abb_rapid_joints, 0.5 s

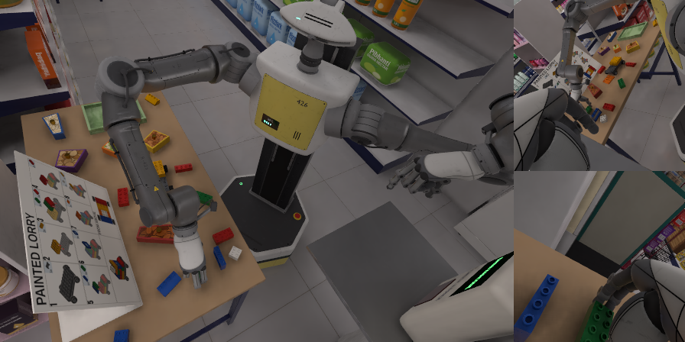R joints 94 40 -106 90 -100 25 -148, 616 11 29, 0 0 -100, 66 75 0, 58, tips 13 15 134, 26 88 136, 7 88 135, -10 44 68. L joints -35 86 89 131 145 -94 -16, 271 398 378, 0 1 -100, -42 91 1, 55, tips 11 -2 134, 16 -100 136, 7 -47 80, -11 -44 71. Torso joints 614. Base. Camera 839 191 867, -60 -20 -77, -49 85 16
T_ROB_R: MoveAbsJ [94.1,40.0,-106.2,90.4,-100.1,25.2,-148.2], vmax, fine, tool0;
T_ROB_R: g_MoveTo 57.5;
T_ROB_R: Set_thumb [12.7,14.5,134.1];
T_ROB_R: Set_index [25.8,88.1,135.7];
T_ROB_R: Set_middle [7.4,88.4,135.2];
T_ROB_R: Set_ring [-10.5,43.6,67.7];
T_ROB_L: MoveAbsJ [-34.8,86.3,88.8,130.8,145.3,-93.8,-15.7], vmax, fine, tool0;
T_ROB_L: g_MoveTo 55.0;
T_ROB_L: Set_thumb [10.6,-2.0,133.8];
T_ROB_L: Set_index [16.2,-99.7,135.5];
T_ROB_L: Set_middle [6.6,-46.7,80.2];
T_ROB_L: Set_ring [-11.1,-43.8,71.3];
Set_torso [613.9];
Set_base [0.0,0.0,0.0];

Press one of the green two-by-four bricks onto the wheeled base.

T_ROB_R: MoveAbsJ [99.0,54.6,-104.7,106.5,-113.9,37.3,-120.9], vmax, fine, tool0;
T_ROB_R: g_MoveTo 42.5;
T_ROB_R: Set_thumb [15.7,51.4,125.0];
T_ROB_R: Set_index [24.4,69.2,132.7];
T_ROB_R: Set_middle [6.0,68.4,130.2];
T_ROB_R: Set_ring [-10.5,44.8,61.7];
T_ROB_L: MoveAbsJ [-34.8,86.3,88.7,130.8,145.3,-93.8,-15.7], vmax, fine, tool0;
T_ROB_L: g_MoveTo 54.9;
T_ROB_L: Set_thumb [10.2,-2.7,133.8];
T_ROB_L: Set_middle [6.6,-46.7,80.3];
T_ROB_L: Set_ring [-11.1,-44.1,70.5];
